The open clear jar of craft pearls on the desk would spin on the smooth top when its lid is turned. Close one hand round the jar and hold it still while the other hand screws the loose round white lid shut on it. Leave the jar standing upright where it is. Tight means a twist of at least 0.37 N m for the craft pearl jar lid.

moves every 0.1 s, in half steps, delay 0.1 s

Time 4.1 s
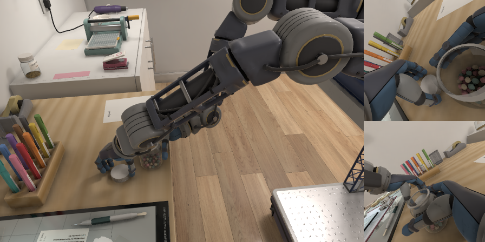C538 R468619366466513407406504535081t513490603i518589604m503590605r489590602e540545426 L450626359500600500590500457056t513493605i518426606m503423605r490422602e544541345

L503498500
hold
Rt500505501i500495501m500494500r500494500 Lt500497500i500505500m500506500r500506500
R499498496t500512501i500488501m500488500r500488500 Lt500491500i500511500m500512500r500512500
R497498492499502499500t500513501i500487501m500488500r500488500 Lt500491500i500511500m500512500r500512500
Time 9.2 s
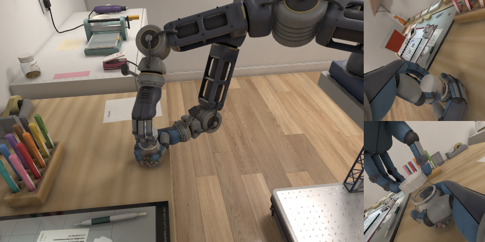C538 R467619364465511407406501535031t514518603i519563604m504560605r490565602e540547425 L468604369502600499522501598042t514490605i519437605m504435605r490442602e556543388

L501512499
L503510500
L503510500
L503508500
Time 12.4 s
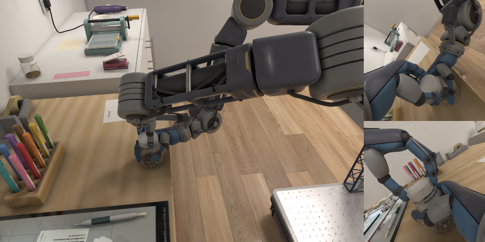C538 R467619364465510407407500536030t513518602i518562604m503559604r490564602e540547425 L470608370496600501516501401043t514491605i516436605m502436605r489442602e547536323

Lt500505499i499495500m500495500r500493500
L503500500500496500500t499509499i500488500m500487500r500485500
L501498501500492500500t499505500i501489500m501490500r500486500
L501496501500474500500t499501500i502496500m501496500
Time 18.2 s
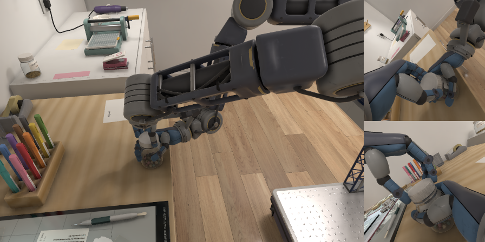C538 R467619364463510408407500537030t513518603i517562604m504559604r489563601e540547425 L469609370499600502531502405040t522488604i516434605m501436605r489444602e548534322

Lt488457483
hold
Lt487457482m503515495r500503500
Rt500517497i500489498m500494498r501496499 Lt496478495i500515497m502508498r500502500
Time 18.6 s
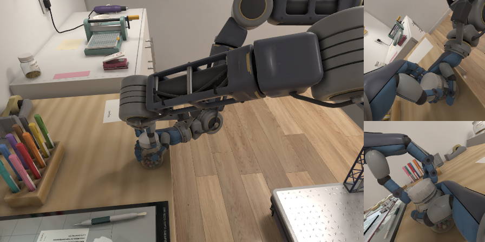C538 R467619364463510408407500538030t513518603i517562604m504559604r489563601e540547425 L469609370499600502526502404040t521488604i518434605m501436605r490442602e547536322

Rt499500500i500499500m500499500r500499500 L504498501499502499500t501500500i499500500m500501500r500500499
Rt500498500i500502500m500502500r500502500 Lt501502500i500498500m500498500r500497500
Rt500498500i499504500m500504500r500504500 L504498501500500500500t499503500i500496500m500496500r500495500
Rt500492501i499510501m500513500r500510500 L504498501500498500500t497510499i500490500m500490500r500486501
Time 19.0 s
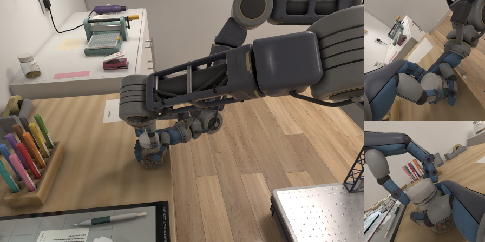C538 R467619364463510408407500537035t513514603i518564604m504560604r490564601e540547425 L470609370500600502526502404044t523490604i517433605m501435605r490442601e547536323

Rt500477501i500524500m500525501r500521500 Lt493521499i500479499m501478500r500476501
Rt500474498i500525498m500524500r500520501 L503498500500496500500t493520499m501479500r500476501
Rt500483498i501514498m500516500 L501498499t494511498m502487499r500483499
Rt500495499i500503500r500506500 L501494499500494500500t497502499r500491499
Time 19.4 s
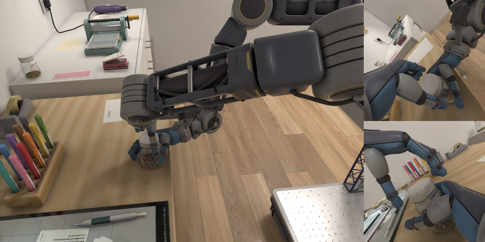C538 R467619364465510407407501536069t513499605i517582605m504579606r490580602e540547425 L470609370500600502527502404076t518505604i517416606m502418606r490423603e548535322

Rr500503500 L503486500500490500500m501499500
L503474497499486501500
L504464496500484500500t499499500
Rt500501500 L506458494500482500500
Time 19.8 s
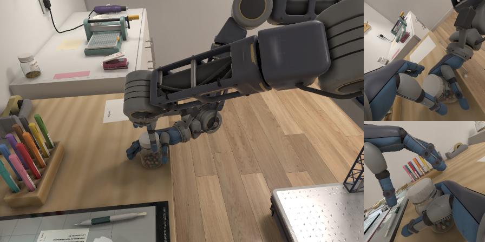C538 R467619364465510407406501535081t513489603i517588604m504589605r489590602e540547425 L470606370499600502534502406081t513511603i518411604m503410605r489410602e549531321

L507452493500480500500
R504498504 L511450489500480500500
R507496513 L514452483500480500500
R511494525 L517454477500480500500
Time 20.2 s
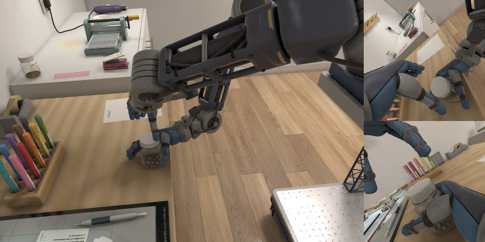C538 R468619364465510407406501535081t513490603i517588605m504589605r489590602e540547425 L471597368499600502547502412081t513511603i518411604m503410605r489410602e553520319

R516492538 L520456475500480500500
R521490550 L521460470500480500500
R527486561 L523464469500480500500
R528480565 L526468466500480500500
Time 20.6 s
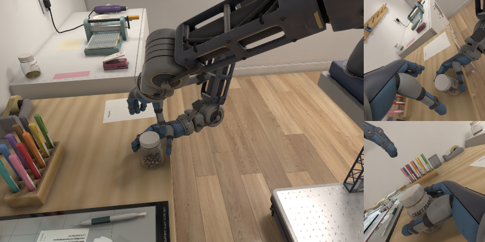C538 R471618372465510407407501536081t513490603i517588605m504589605r489590602e541544430 L475588363499600502560502420081t512510603i518411604m503410605r489410602e559508317

R527474567 L527472465500482500500
R525470559 L524476468500484500500
R521468547 L520482475500486500500
R514474531 L514490483500492500500
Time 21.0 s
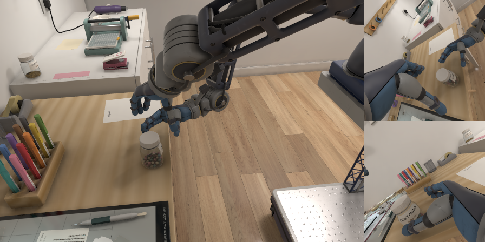C538 R476613385465510407407501536081t513490603i517588605m504589605r489590602e544537439 L480582356499600501570502429081t512510603i518411604m503410605r489410602e566499314

hold
hold
R501498499
hold
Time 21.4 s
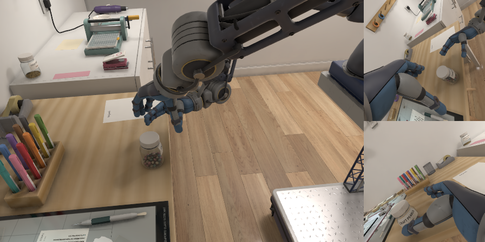C538 R478610389465510407406501535081t513490603i517588605m504589605r489590602e545534442 L481581353499600501573502432081t512510603i518411604m503410605r489410602e568497313

hold
hold
L501498501
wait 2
L503496500
hold
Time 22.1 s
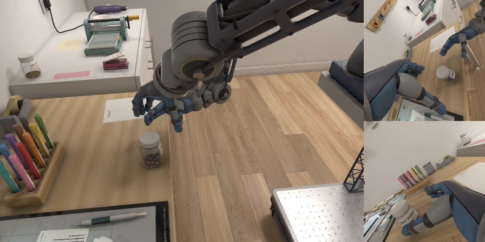C538 R478610389465510407406501535081t513490603i517588605m504589605r489590602e545534442 L481581354499600501573502431081t512510603i518411604m503410605r489410602e568497313

hold
hold
hold
hold
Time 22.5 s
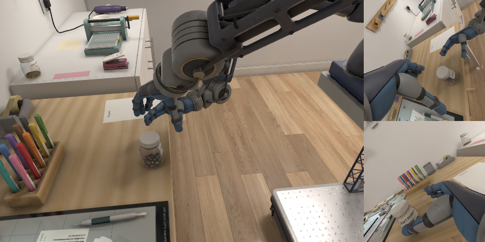C538 R478610389465510407406501535081t513490603i517588605m504589605r489590602e545534442 L481581354499600501573502431081t512510603i518411604m503410605r489410602e568497313

hold
hold
hold
hold
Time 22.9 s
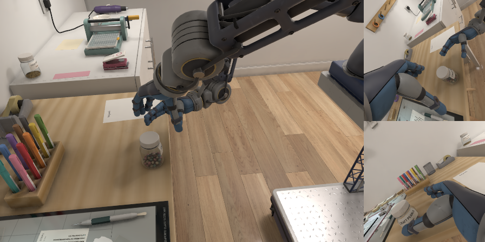C538 R478610389465510407406501535081t513490603i517588605m504589605r489590602e545534442 L481581354499600501573502431081t512510603i518411604m503410605r489410602e568497313

hold
hold
hold
hold
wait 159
done
